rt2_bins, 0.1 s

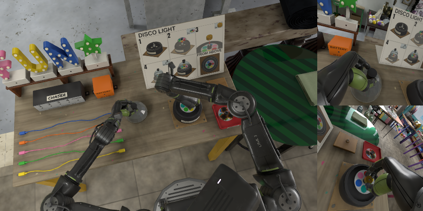R 506 -57 95, 2 0 -100, -33 -95 0, 15, tips 11 33 124, 25 61 126, 6 63 125, -10 43 56, -22 42 51. L 544 192 93, 22 -76 -61, -96 -28 0, 10, tips 15 -29 124, 15 -63 126, 6 -45 63, -10 -43 56, -22 -42 51. Base. Camera 81 135 1084, 41 -5 -91, -21 -98 -4

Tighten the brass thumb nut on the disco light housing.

0 128 128 128 128 128 128 253 129 128 128 128 128 128 128 128 128 128 128 128 128 128 128 128 128 128 128 128 128 255 128 128 128 128 128 128 128 128 128 128 128 128 128 128 128 128 128 128
